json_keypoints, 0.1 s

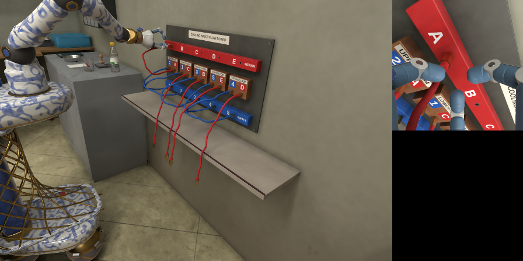R 726 -42 1147, 98 0 -18, 10 -83 55, 28, tips 0 -24 132, 17 10 132, -19 11 132. Base. Camera 15 -1224 1314, 56 69 -46, 79 -61 4
{"arm": {"points": [607.6, -42.2, 1168.7, 723.2, -21.8, 1134.1, 728.1, -61.9, 1160.7], "thumb": [0.0, -24.2, 131.8], "index": [17.4, 10.2, 131.7], "middle": [-19.4, 10.6, 132.3]}, "base": [0.0, 0.0, 0.000]}

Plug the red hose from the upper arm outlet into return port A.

{"arm": {"points": [569.0, -60.4, 1184.6, 678.2, -32.4, 1134.7, 690.5, -74.9, 1169.3], "thumb": [0.0, -26.7, 132.5], "index": [21.6, 12.9, 132.0], "middle": [-22.5, 12.6, 132.3]}, "base": [0.2, 0.0, 0.000]}
